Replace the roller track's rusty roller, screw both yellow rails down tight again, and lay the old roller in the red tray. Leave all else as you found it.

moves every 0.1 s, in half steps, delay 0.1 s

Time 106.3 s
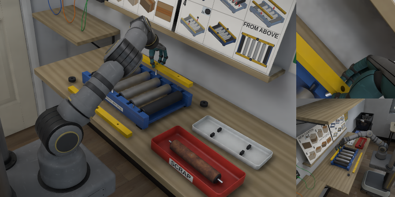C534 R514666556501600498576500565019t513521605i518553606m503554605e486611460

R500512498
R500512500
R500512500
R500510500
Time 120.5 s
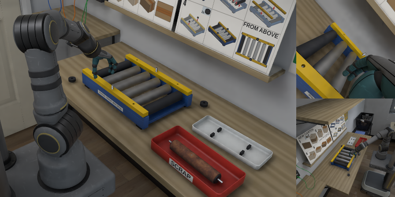C534 R460663529499600500575501566056t513505605i517573606m503574605e430587439

R404504579e433542562
R402504579e443546561
R404502579502500500500e451550561
R406506577e449558561
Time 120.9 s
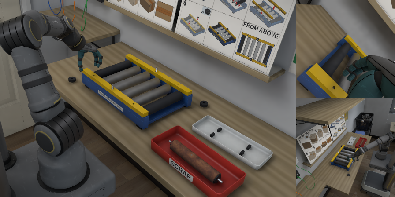C534 R445663541500600499575501566056t513505605i517573606m503574605e422593447

R408512577e449568563
R416530569e449574559
R441560549
R467580526
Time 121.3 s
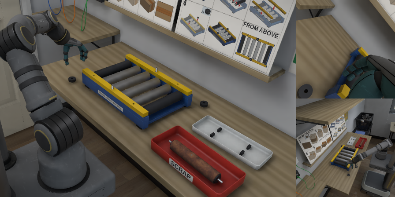C534 R429666554500600500576500566056t513505605i517573606m503574605e413604458

R491578511
R498558502
R502532500500500500500
hold
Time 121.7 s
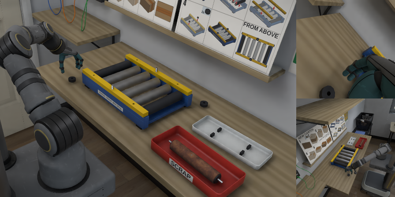C534 R425679558500600500575500566056t513505605i517573606m503574605e408612463

hold
hold
hold
R502510500m500499500
R502522500t500504500i500496500m500495500
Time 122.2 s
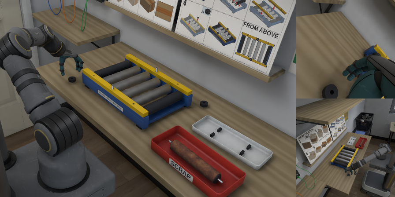C534 R425681558500600500575500566056t513505605i517573606m503574605e408613463

R502532500
R502534500m500495500
R502534500t500503500i500496500m500495500
R502532500t499503500i500496500m500495500
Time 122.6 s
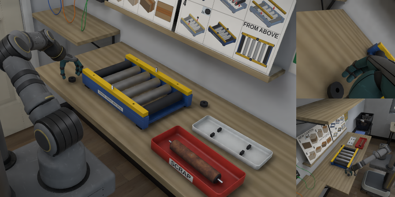C534 R425686558500600500575500566048t513508605i517570606m503569605e407615464

R502522500i500495500m500495500
Rt500504500i500495500m500495500
Rt500504500i500495500m500495500
Rt500504500i500494500m500495500
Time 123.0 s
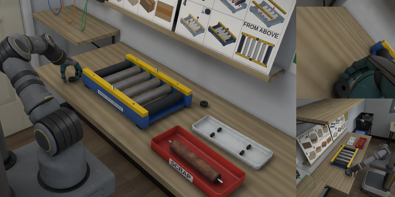C534 R425689558500600500575500566039t513512605i517564606m503563605e406617464

Rt500505500i500494500m500495500
Rt500505500i500494500m500495500
Rt500505500i500494500m500495500
Rt500506500i500494500m500495500
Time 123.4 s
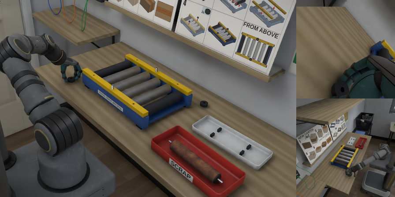C534 R425689558500600500575500566028t513516605i517557606m503557605e406617464

Rt500503499i500498499m500499499
Rt500509498i500495498m501498499
R502496500t501516496i500492497m501496498
R502492500t501519495i500489497m501494498
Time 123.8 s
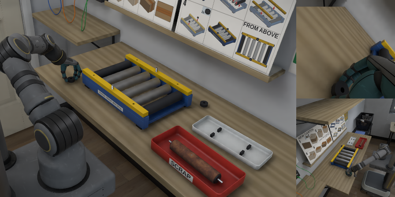C534 R425689558500600500575500566026t513517605i518555605m503556605e406616464

R502476500m500494498
R502462500i499489497m500493498
R502448498
R502448498
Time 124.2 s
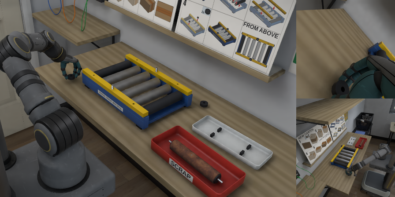C534 R425685558500600500575500566024t513519604i518555605m503556605e407615464

R502462500
R502480500
hold
hold
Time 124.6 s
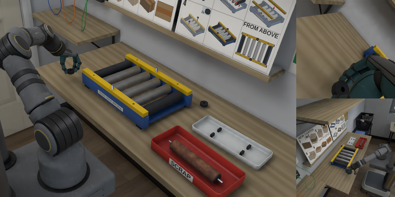C534 R425679558500600500575500566024t513519604i518555605m503556606e408613463

hold
R502478500
R504452498e514480493
R510420493e521464483
R523406483
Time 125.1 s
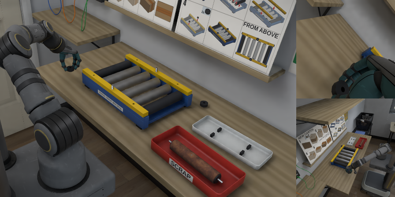C534 R425675558500600500575500566024t513519604i518555605m503556606e408612462

R550420461
R577452438
R598480423500500500500
R604494416e543438434
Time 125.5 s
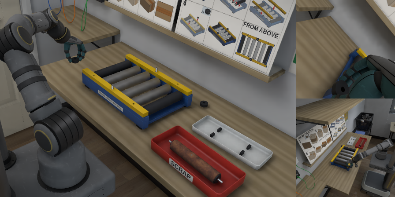C534 R434663551500600500575500566024t513519604i518555605m503556606e413602456

R606498414e551444435
R606500414t502517496e557448437
R606500414e561454439
R604500414e567460438
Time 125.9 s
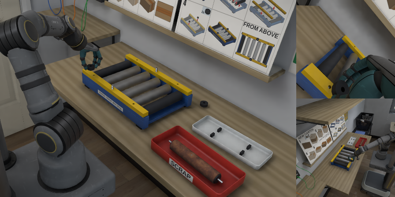C534 R451662536500600501575500566024t513519604i518555605m503556606e421592444

R602500416
R594504423
R571512442
R546520461
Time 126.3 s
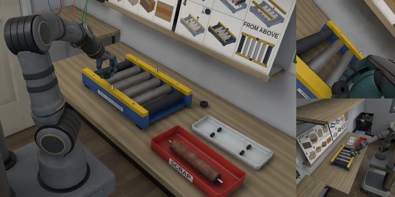C534 R468662523500600501575500566024t513519604i518555605m503556605e432586433

R525516481
hold
hold
hold
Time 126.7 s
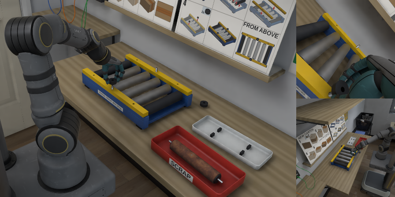C534 R472665519500600500575500566024t513519604i518555605m503556605e434585431

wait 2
R502500498
R504504498
R504508498
R504510500
R502510500
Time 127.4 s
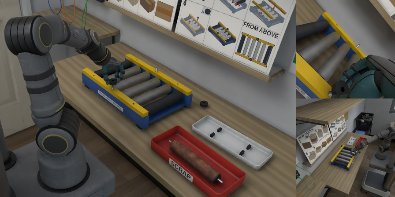C534 R472665519500600500575500566024t513519604i518555605m503556605e433585431

R502510500
R502512500
R502514500
R502512500
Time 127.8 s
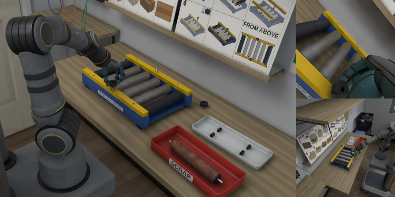C534 R472667519500600500575500566024t514518604i518555605m503556605e434585432

R502510500
hold
hold
hold
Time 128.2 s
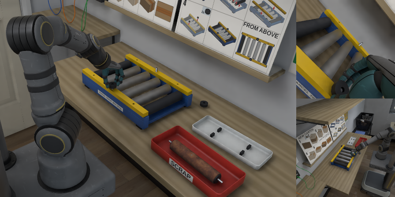C534 R472669519500600500575500566024t514518605i518555605m503555605e434586433

R502502498t500513497i500492498m500495498
R500502496t500505499i500497499m500498499
R496502492t500499500i500501500m500501500
R493502486t500499500i500501500m500501500
R492502468t500497500i500501500m500502500
